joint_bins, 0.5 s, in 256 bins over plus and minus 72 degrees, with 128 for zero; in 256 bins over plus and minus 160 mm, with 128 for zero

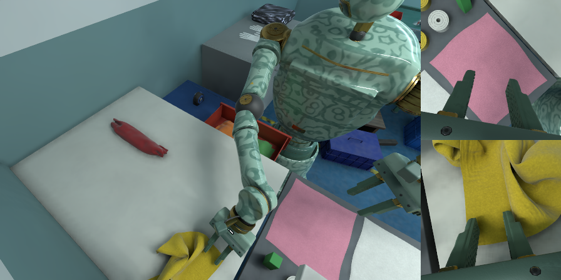R joints 88 -10 -72 32 47 -71 79, 780 -13 797, 67 -10 -74, -14 -99 1, 31. L joints 117 60 -83 121 123 -93 37, 511 199 981, 31 -28 -91, -79 -60 -8, 40. Torso joints 191. Base. Camera 854 4 1405, -50 -34 -79, -61 79 4

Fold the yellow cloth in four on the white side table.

128 127 128 125 128 129 127 56 128 128 128 128 128 128 128 93 128 128 128 128
